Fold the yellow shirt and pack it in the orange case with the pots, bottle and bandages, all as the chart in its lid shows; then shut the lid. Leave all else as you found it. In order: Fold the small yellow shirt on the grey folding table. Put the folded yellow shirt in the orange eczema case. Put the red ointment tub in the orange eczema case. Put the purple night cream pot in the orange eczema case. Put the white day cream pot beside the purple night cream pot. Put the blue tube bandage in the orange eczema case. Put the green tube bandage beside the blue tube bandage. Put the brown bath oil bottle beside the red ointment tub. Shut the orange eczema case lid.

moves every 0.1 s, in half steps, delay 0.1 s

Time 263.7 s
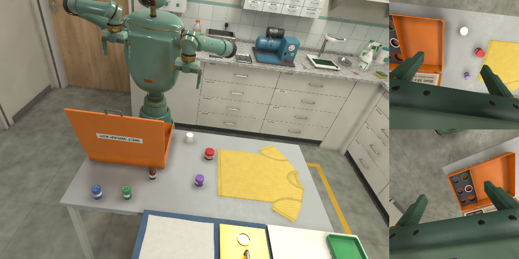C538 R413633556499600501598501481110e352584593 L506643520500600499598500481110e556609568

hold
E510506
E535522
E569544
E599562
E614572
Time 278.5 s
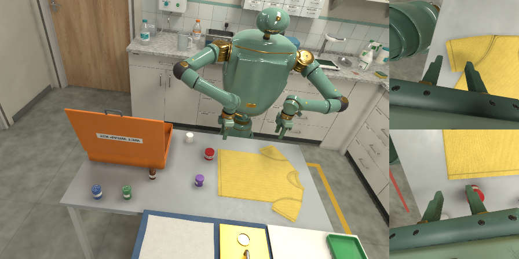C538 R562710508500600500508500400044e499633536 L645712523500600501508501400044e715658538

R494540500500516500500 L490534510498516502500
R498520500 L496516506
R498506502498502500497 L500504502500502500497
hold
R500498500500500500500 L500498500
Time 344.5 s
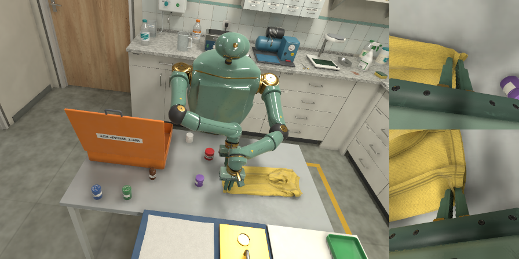C538 R569735471499596471400498498007e499664486 L568734439499600500400499498008e624676485

hold
hold
hold
R498504500
hold
R500506500
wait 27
L502508500
hold
L502506502
hold
hold
hold
hold
hold
hold
hold
hold
hold
hold
hold
hold
hold
hold
hold
hold
hold
hold
R500500500502500500497 L502502500502500498497
R500494500 L502496500
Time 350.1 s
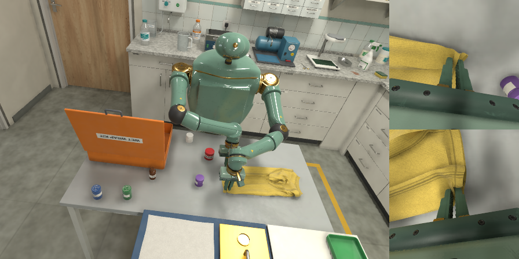C538 R569735471499596471400498498007e500663486 L568734439499600500400499498008e624676485

R502484500 L504486500
R506474502 L506476502
R508468502 L506470502
R508470502 L508472502
R508470502 L508472500
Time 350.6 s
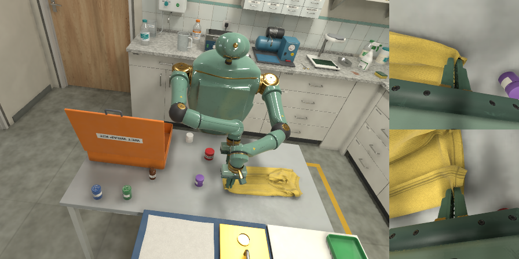C538 R570729471499596471400498498004e500660485 L569729439500600501400500498004e625674484

R508470502 L508472500
R508472502 L510472502
R510474502 L512474502
R512474502 L512474502
R514474501 L512476502
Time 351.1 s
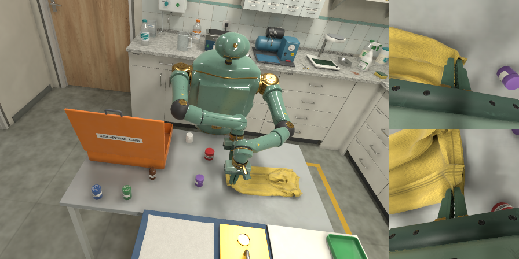C538 R572722471499596471400498498004e502656485 L572721439500600500400500498004e628670483

R516474501 L516476501
R518476503 L518476501
R518478501 L520476499
R518478501 L518478501
R516482501 L516482501
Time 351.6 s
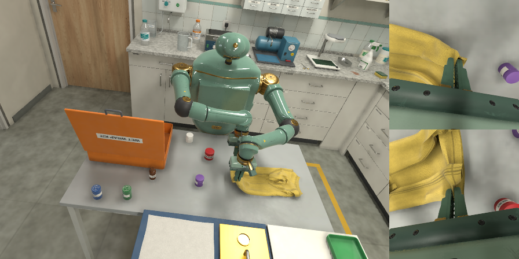C538 R577716471499596471400498498004e506651485 L576715439500600501400500498004e633666483

R512488502 L512488502
hold
hold
hold
hold
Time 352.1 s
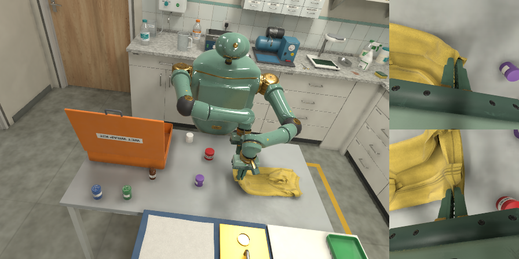C538 R579714471499596471400498498004e508650485 L578713439500600501400500498004e635665483

hold
R500498502
L498498502
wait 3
R504496502500500500509 L504496502
R508492502500500500490 L508492502
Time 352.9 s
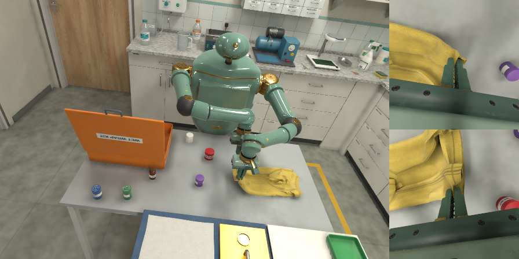C538 R579713472499596471400498498004e508650485 L578713439500600501400500498004e635665483

R514486501 L514486501498500500500
R518482501498500500500 L518480501
R520480501 L520478501
R520480503 L520478501
R516484501 L516484499
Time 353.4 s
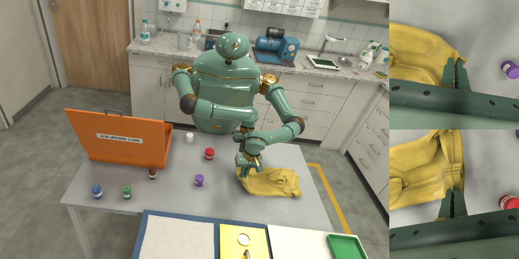C538 R582710472499596471400498498004e512648485 L582709439500600500400500498004e639662484

R510488502 L510490500
L504494502
hold
hold
hold
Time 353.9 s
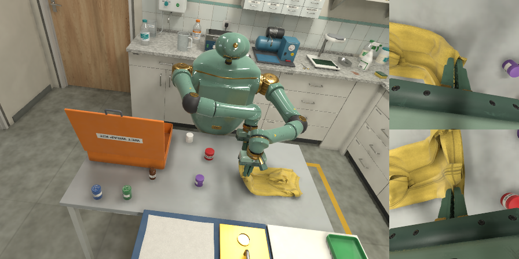C538 R585707472499596470400498498004e514646486 L585706439500600500400500498004e641661484

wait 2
B500506500
B499516500
L504500500500500502500 B498526500
B498536501
B498544501
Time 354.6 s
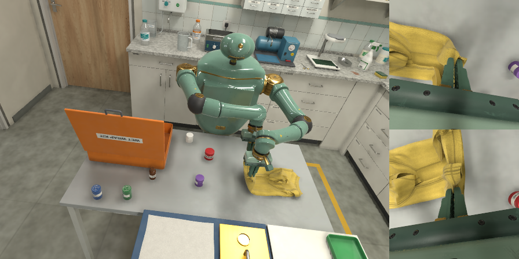C538 R592707472499596470400498498004e520646486 L591707440500600500400500498004e647661484

B498548500
B497551500
L500498502 B497551500
B498547500
B498541501
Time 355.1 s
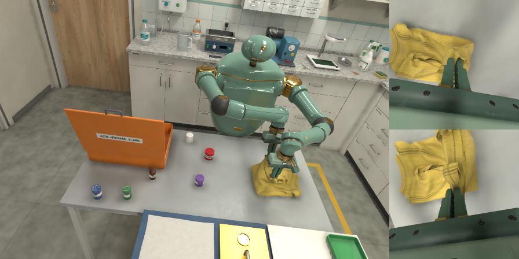C538 R618707472499596470400498498004e547646486 L617707440499600500400499498004e674661485

B498534501
B499524500
B499513500
hold
hold
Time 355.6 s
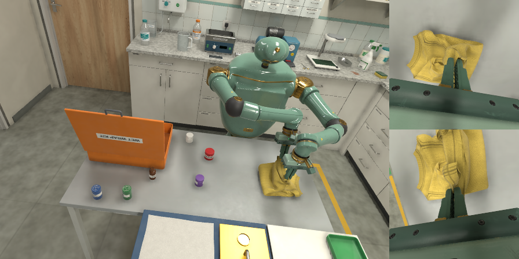C538 R635708473498596470400498498004e563646487 L634707440499600500400499498004e690661485

hold
hold
hold
hold
hold
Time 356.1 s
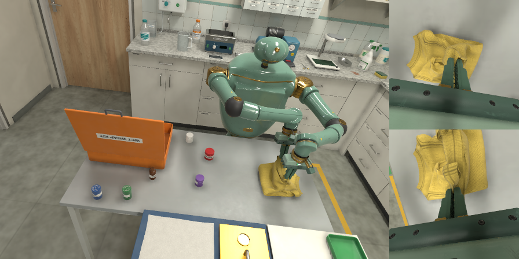C538 R634707473499596470400498498004e563646487 L634707440499600500400499498004e690661485

hold
hold
R496498502 L496498502 B500502500
R490498502 L490498502 B500504500
R488500500 L488500500 B500506500
R484500501 L484500501 B500509500
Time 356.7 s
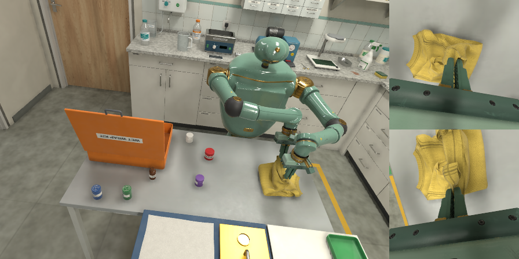C538 R634707473499596470400498498004e563646486 L633706440499600500400499498004e690661485

R480498501 L480498503 B500511500
R476498503 L476498503 B500512500
R472500503 L472498503 B500513500
R470500501 L470498501 B500515500
R472498501 L470498501 B500515500
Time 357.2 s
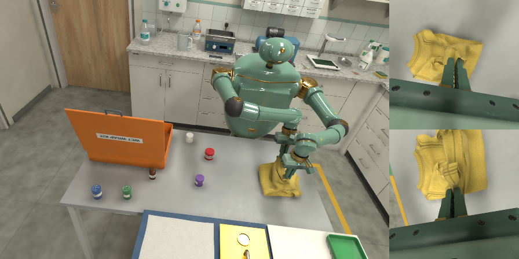C538 R634707473499595470400498498004e563646485 L633707441500600500400500498004e691661483

R472498503 L474500503 B500515500
R470498503 L470500503 B500515500
R474500501 L474498503 B500514500
R476500501 L476498503 B500513500
R478498503 L480498503 B500511500
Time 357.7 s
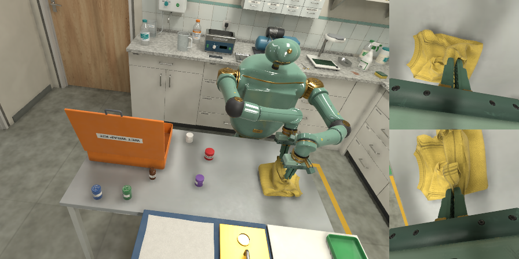C538 R634707473499596471400498498004e563645484 L634707440499600500400499498004e692660482

R482498503 L482500501 B500509500
R488498502 L486500500 B500506500
R492500500 B500504500
L496498502
hold
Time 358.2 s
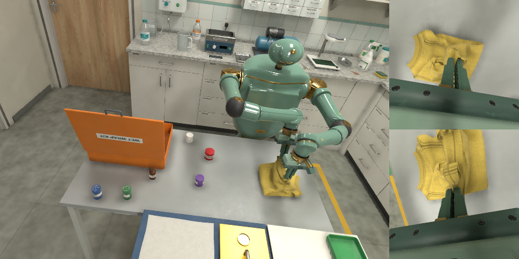C538 R635708473499596471400498498004e564645484 L634707440499600500400499498004e693660481

R500498502
hold
hold
R504504502500500504509 L504504502500500504500
R510510504500500508490 L508508502500500510500
R518516505500500514500 L516516501501500518500
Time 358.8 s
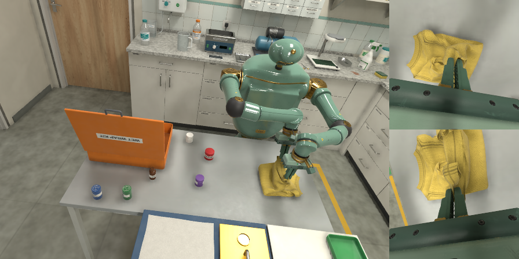C538 R635708473498596471400497498005e565645484 L634707440498600500400498498004e694661481

R522524505501500520500 L522522499501500524500
R524528505501500522500 L522528501501500526500
R522528505501500522500 L520528501501500526500
R518530507501500520500 L516528499501500526500
R516530507501500518500 L516528499501500524500
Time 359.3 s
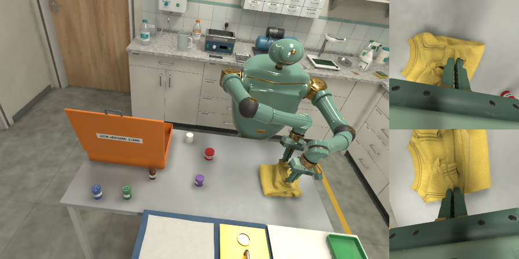C538 R640714473483594472402482498004e580645486 L639713441480598501402480498004e706671486

R516532505501500518500 L516530499501500522500
R514532506501500518500 L514532500501498522500
R512534506501500518500 L512532500501498522500
R512534506501500518500 L512532500501500522500
R508526504500500514500e533534517 L508526500501500516500
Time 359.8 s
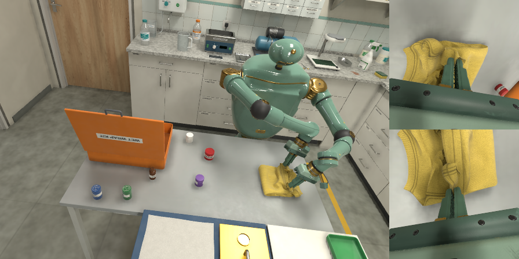C538 R644723475465589472407463498004e596649490 L643722440458591502409458497004e714681493

R504516502500500508500e512540508 L504516500500500510500
R500510502e500526502 L502506500
L500502502498500502500
hold
hold
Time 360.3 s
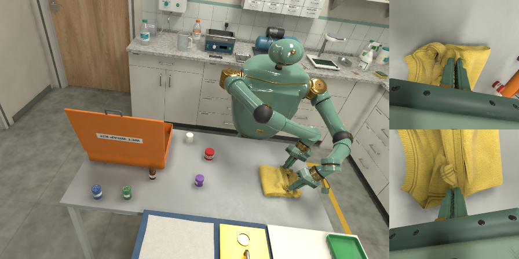C538 R645728475459587473410456498004e600656493 L644726440450586503413450497004e716686496

R504496500500500496512 L504498500502500496512
R510494500500500490524 L510498500502500492524
R516492501499500484500 L516496501500500486500
R524492501499500482505 L524496503499500482505
R528494501499500480500 L528496501499500480500
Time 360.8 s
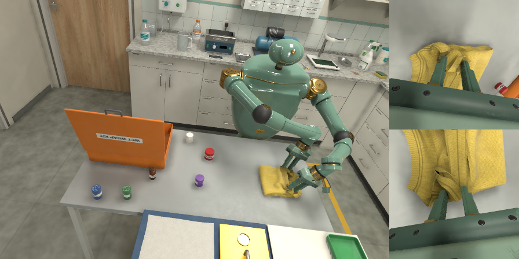C538 R648727475465589472407463498028e598656492 L646726440455589503411455497028e716684495

R530496501499500480505 L530496501499500480505
R528496501499500482500 L528494501497500480500
R526494501497500484503 L528494501497500480503
R522490501497500484500 L524492501499500482500
R518488501500500486500 L518488501499500484500
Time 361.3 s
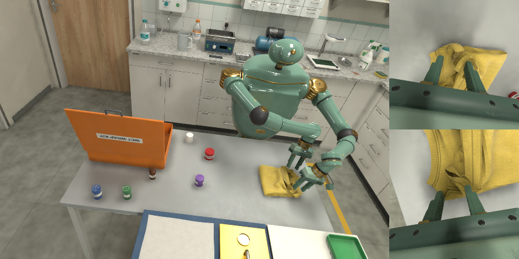C538 R656726475480594472402479498041e596658491 L654725440472596501404472497041e718679493

R516484499500500486500 L514484502500500486500
R514482500500500488505 L514482502500500486504
R514478502500500490500 L514478502500500486500
R510476502500500490500 L510476502500500488500
R506478502 L506478500
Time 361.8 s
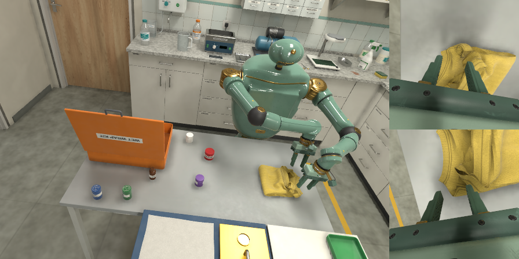C538 R660722475491595471400491498046e593658490 L659721440485599500401485497045e718674491

R502484502500500496500 L502486502502502496500
R502492502 L502492502
hold
hold
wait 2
R492488500 L492490500500500498500
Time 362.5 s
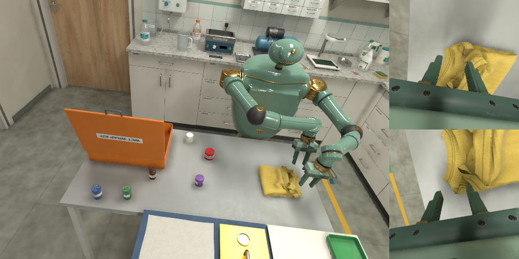C538 R661718475495596471400494498046e592657489 L660717440489599501401489498045e717671490

R482476501498500498500 L482478499498500494500
R468464501498500496500e464464487 L468464497498500492500
R454456502 L458458497500500490500
R448454502500500498500 L452458498500500490500
R446462502500500498500 L450464498500500490500
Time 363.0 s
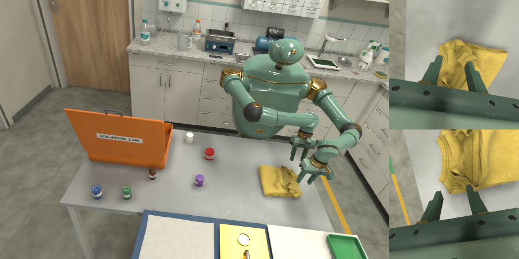C538 R655711475497595470400496498046e584650487 L653711440494600500400494498045e711665486

R446472500500500498500 L448474498500500492500
R444482500 L444484500
R442492500 L442490500
R440498500 L442496500
R438502500 L440502500
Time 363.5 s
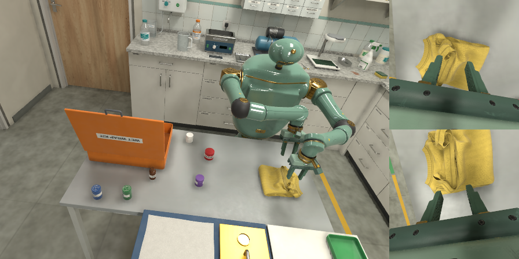C538 R640705475499595470400498498046e568646484 L639705439500600500400500498045e696659482

R438504498 L438504500498500500500
R436506498 L436504502
R436508498 L436506504
R450508500 L450508502
R468508499 L466508501
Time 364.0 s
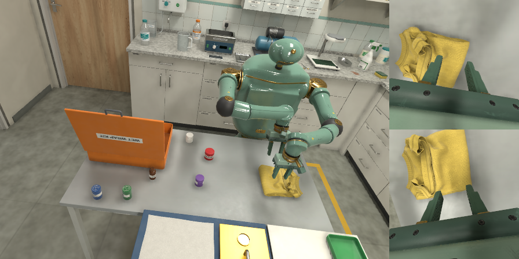C538 R624706475499595470400498498046e551646486 L623706439500600500400500498045e680659481

R486504500 L484502501
hold
L500498502
hold
R498500500 L500502502
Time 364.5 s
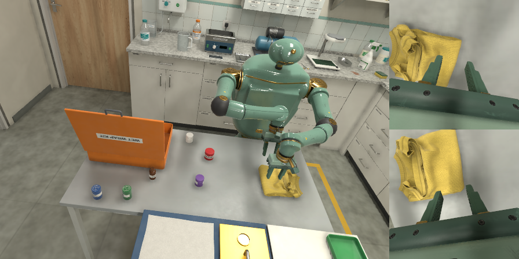C538 R618707475498596471400498498046e547647486 L617707439500600500400500498045e675659482

R498508500500502500500 L500508502500502500500
R498518502500504498500 L500516502
R496532502500504498500 L500528502500504500500
R494542502500506498500 L498538504500506500500
R494548502500506498500 L498544504500506500500
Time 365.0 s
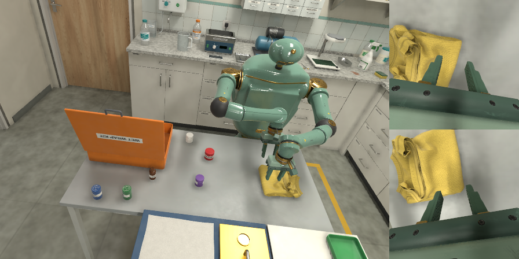C538 R618710475499596471400499500046e546649487 L617710439500600500400500499045e675662482

R496548502 L500546502500504500500
R498548502500502500500 L500546502
R500546502 L498544502
R502536500e504512500 L498536502
R500524500e504500498 L500524502
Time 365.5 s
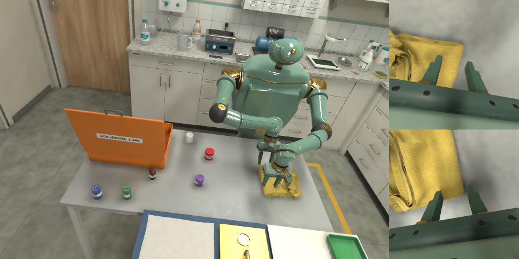C538 R616725475498596471400499503046e546658487 L617724440500600500400500503045e674669484

R500510502e502498498 L502512502
hold
L500498500
hold
R500500500
R500508500 L500508500
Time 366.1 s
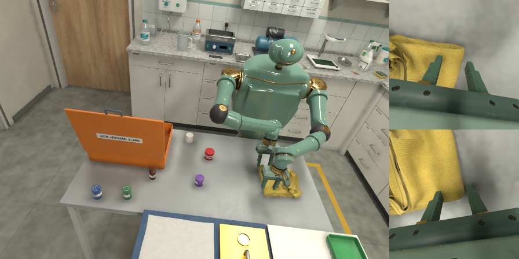C538 R616728475498596471400499503046e547658487 L617727440500600500400500503045e674671484

R500518502 L500520500
R500522502 L500524500
R500522500 L500522500
R500514500 L500516500
R500508500 L500510502
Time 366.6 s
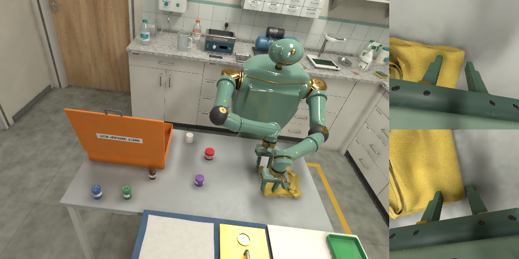C538 R616732475498596471400499503046e547661487 L617731439500600500400500503045e673673485

R500506500 L500508502
R500506500
R500504498
R500504498 L500506500
hold
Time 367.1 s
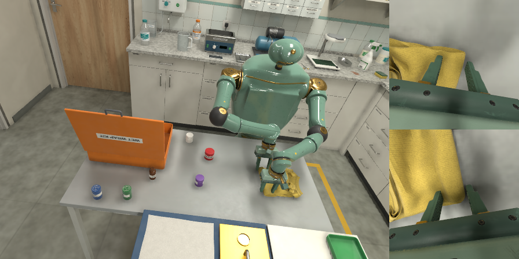C538 R616734475498596471400499503046e547662487 L617733439500600500400500503045e672674486

R500504500
hold
R500504498
hold
L500506500
R500506498
R500506498500500500493 L500506500500500502494
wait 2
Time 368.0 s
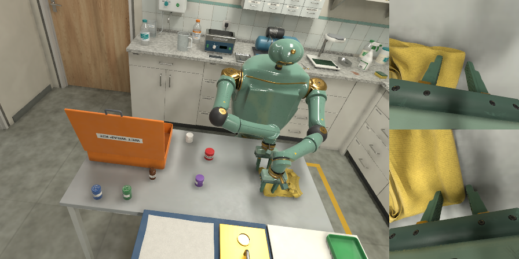C538 R617735475499596471400500503041e547663488 L617733439500600500400500503044e672674486

L500506502500502500497
hold
L498506500500500502500
R498506498500500502493 L498506500500500502495
hold
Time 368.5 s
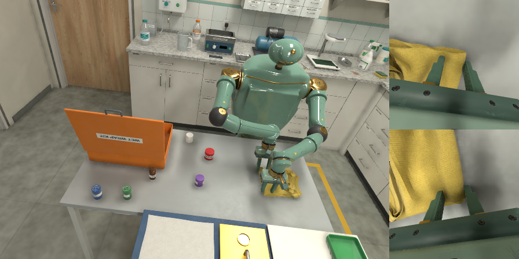C538 R617735475500596471400500503039e547663488 L617733439501600500400501503037e672674486

hold
hold
R496506500500502502493 L498508502502500502493
hold
R498506500500500502492 L498506500500500502492
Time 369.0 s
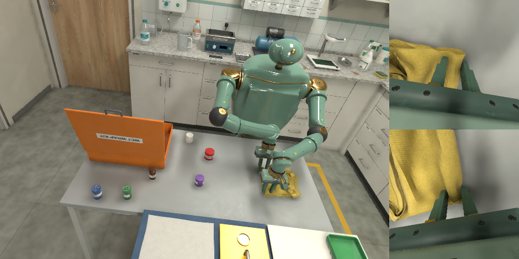C538 R617735474499596471400500503026e547663488 L617733439501600500400501503026e672674486

hold
R498506500500500502493 L500508502500500500492
L500506502
R496506500500500502494 L500506500500500500493
hold
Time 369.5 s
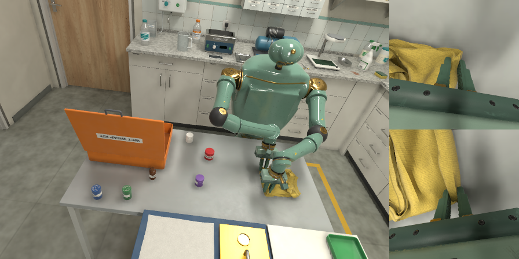C538 R617735475499595470400500503014e547663488 L617733439500600500400500503014e672674486

R498506498502500502495 L502508500500500500495
R498506498502500502495 L502508500500500500495
hold
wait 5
R500498500500500500500 L504498500502498500500
R502486500500498500500 L506486500
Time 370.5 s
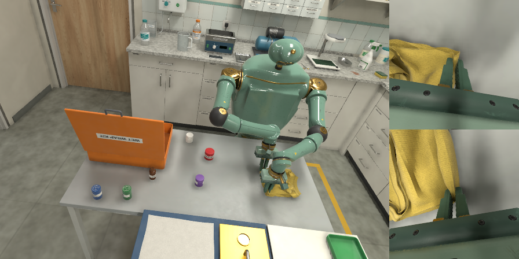C538 R617735474499596471400500503008e548663488 L617733439500600500400500503007e672674486

R506470500500496500500 L508470500500496500500
R510454502500496502500 L510454502
R514448502 L512448502500498500500
R516448501500498500500 L514448500
R518450501 L518450499
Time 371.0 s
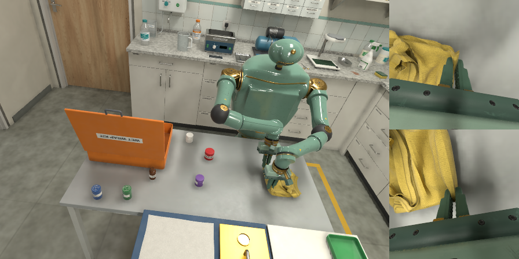C538 R619726474499596471400499501007e549657486 L619724439500600500400500501007e676670484

R520450501 L518450501
R520452501 L518450503
R518450501 L518450501
R514450504 L516450501
R512450504 L512450504
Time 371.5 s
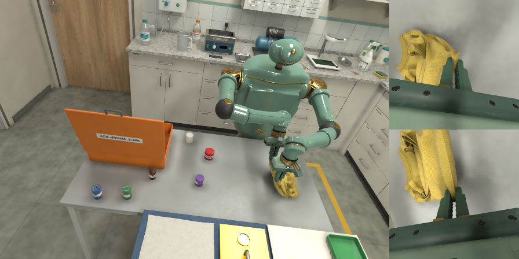C538 R624712474499595470400499500007e553649485 L624711439500600500400500500007e682663481

R506448504 L512448504
R504446506 L510448504
R502446506 L506446502502498500500
R502444504500498500500 L506444502
R502444504 L506444504500498500500
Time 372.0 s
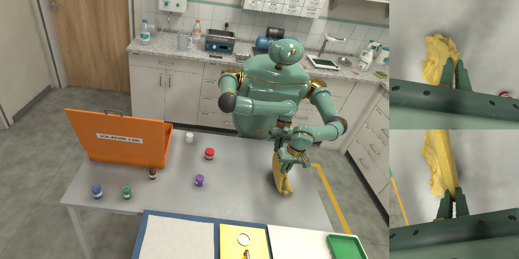C538 R626698475499595470400499500007e554640485 L626696440500600500400500500007e685654480

R502444506502496500500 L506444504500498500500
R502444506 L506444504500496500500
R502446506500496500500 L506446504
R502450506500494502500 L506448504500496498500
R502452506500494502500 L506450506500494498500
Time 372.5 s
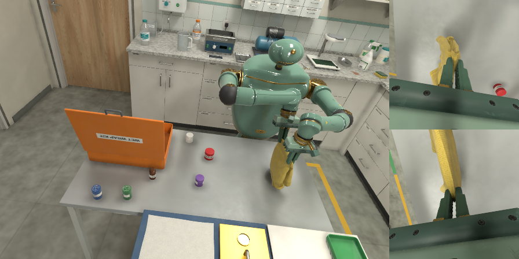C538 R626683476501596471400500497007e554630487 L628681441499600500400499497007e686644480

R502454506500494500500 L506454506500494500500
R498458506500492500500 L508458508500492500500
R492462506500486500500 L510462510502486500500
R486462508500482500500 L510464512500480500500
R482464511500476500500 L510464514500476500500
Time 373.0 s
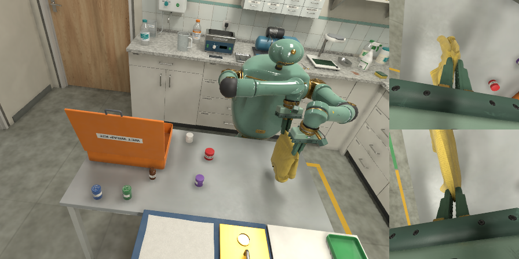C538 R626672477502596471400499491007e552623490 L630670442500600500400500491007e688635481

R478468509500472500500 L513466516500472500500
R478472509500472500500 L513472516502472500500
R478476509500472500500 L511476516502472498500
R480478507500474500500 L509478518500474498500
R480480505500476502500 L509480518500476500500
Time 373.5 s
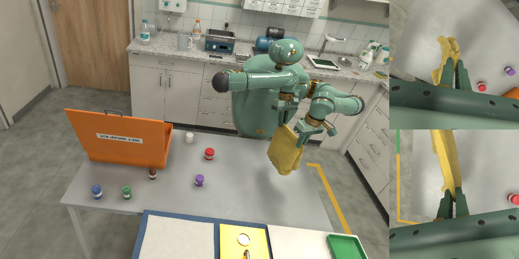C538 R620663479510596473406500465007e543620493 L633661446500600501406500465007e692626484

R482484505500476502500 L511482518500476500500
R482486503500476500500 L511484518500476500500
R482486503500476500500 L509486518502476500500
R482486503500476500500 L507486518502476500500
R484488503500476500500 L507488520500476500500
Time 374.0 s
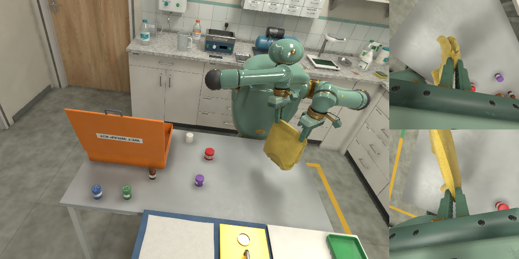C538 R616659480515596475415499447007e536619496 L635657451500600500416500446007e696620486

R484488503500476500500 L507488520500476500500
R484490503500476500500 L505488520500476500500
R484490501500476500500 L505488520500476498500
R484488499498476500500 L505490522500476498500
R486488498498474500500 L505490522500476500500
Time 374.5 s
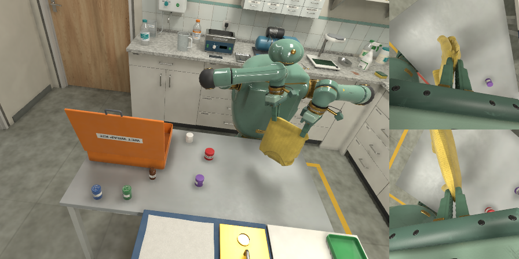C538 R611656480520596479430500429007e530620499 L637654456499600500430500429007e699615489

R486490498500474500500 L505490520502476500500
R486492498500476500500 L503490520502474500500
R486492496500476500500 L503490522500474500500
R488492496500476502500 L505492524500476500500
R490494496500476502500 L505492522500476500500
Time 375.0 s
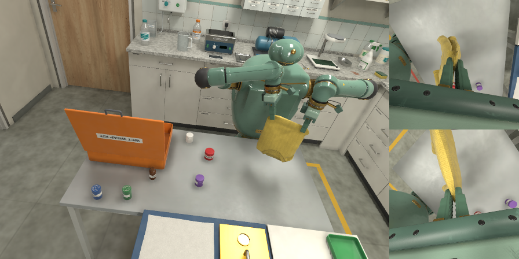C538 R607653479525595484448499414007e525621501 L638652461500600500449500414007e702610492

R492494496500476500500 L503494520500476500500
R490496494500476500500 L501496520500476500500
R490496494500476500500 L501496520502476500500
R492496494500476500500 L501494522502476498500
R494496492500476500500 L501496522500476498500
